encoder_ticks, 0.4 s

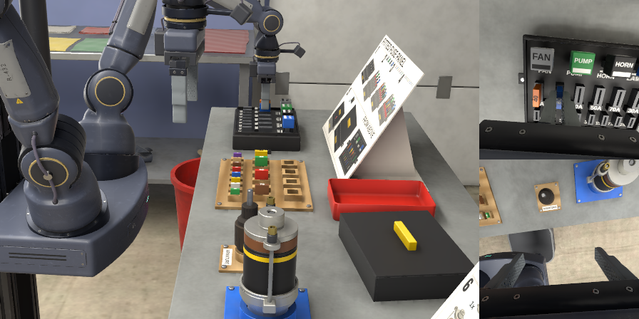R joints -8 -7 -6 88 -21 99 -1, 326 -328 291, 0 0 -100, 0 -100 0, 110. L joints 18 19 -6 91 -18 62 -14, 430 426 74, 0 0 -100, 5 -100 0, 8. Torso joints 451. Base. Camera 477 -1353 596, -6 93 -36, 100 7 2
1959,1963,1983,3054,1808,3177,2034,110,2258,2260,1975,3088,1840,2759,1888,8,451,0,0,2048

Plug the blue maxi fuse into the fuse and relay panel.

1959,1962,1983,3055,1808,3177,2034,110,2258,2259,1975,3088,1840,2761,1888,20,452,0,0,2048
